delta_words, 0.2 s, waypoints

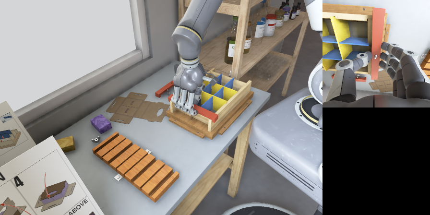R 76 571 725, 4 100 5, -65 6 -76, 20, tips 0 -23 175, 30 20 178, 0 20 178, -30 19 178. Camera 675, -4 62 78, 100 6 0

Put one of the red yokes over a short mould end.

R up 2 tipleft 1 close 1t500500500m500501500r500501500
